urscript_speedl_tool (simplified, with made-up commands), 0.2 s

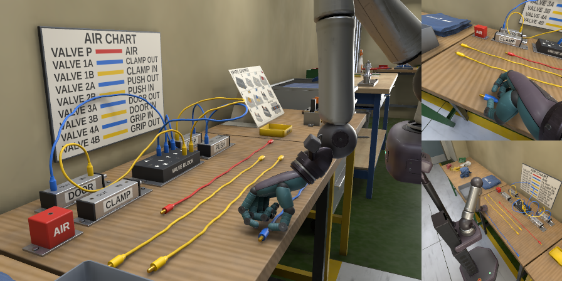R 97 355 676, -21 88 -43, -90 0 44, 8, tips 18 30 106, 18 64 107, 7 43 74, -10 40 66, -22 39 59. Base. Camera 366, 0 24 97, 100 2 0

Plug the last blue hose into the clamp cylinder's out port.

speedl(in_tool([-0.016, 0.021, 0.025, 0.00, 0.00, 0.00]), a=5)
rq_move(228)
set_thumb([0.000, 0.000, 0.000])
set_index([0.000, 0.000, 0.000])
set_middle([0.000, 0.000, 0.000])
set_ring([0.000, 0.000, 0.000])
set_little([0.000, 0.000, 0.000])
set_base([0.000, 0.000, 0.00])
